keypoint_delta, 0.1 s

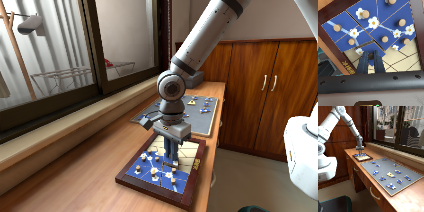R 29 321 386, 1 100 0, -71 1 71, 11. Camera 369, -1 37 93, 100 3 0

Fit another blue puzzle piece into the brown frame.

R500504500492501508508500492
